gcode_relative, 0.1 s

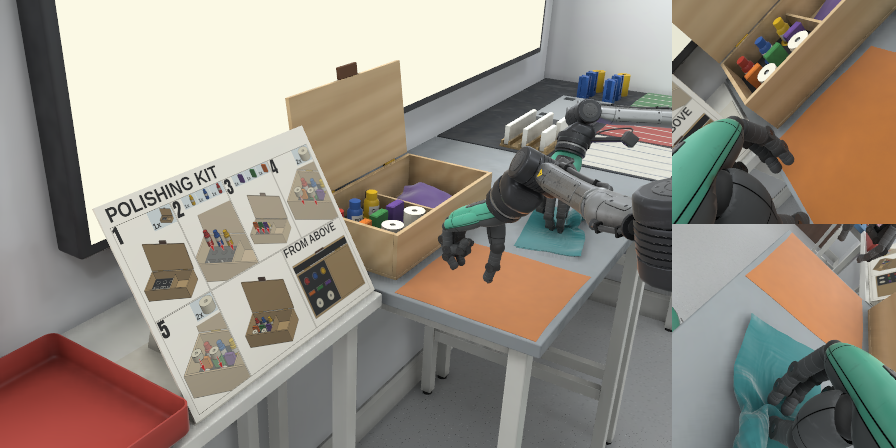R 460 -139 816, 1 -1 -100, 0 100 -1, 7, tips 15 35 125, 24 57 126, 6 56 125, -10 40 66, -21 39 60. L 468 236 879, 1 0 -100, -98 22 -1, 46, tips 15 -16 125, 24 -77 126, 6 -77 125, -10 -41 66, -21 -39 60. Base. Camera 36 1218 1439, 53 -74 -42, -81 -58 0

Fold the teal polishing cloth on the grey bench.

T1 G91 G1 X0.0 Y0.0 Z0.0 A0.0 B0.0 C0.0 S0.0
T1 M100 (thumb) 0.1 1.5 0.1
T1 M100 (index) 0.1 -1.6 0.0
T1 M100 (middle) 0.0 -1.3 -0.2
T2 G91 G1 X0.0 Y0.0 Z0.0 A0.0 B0.0 C0.0 S45.8
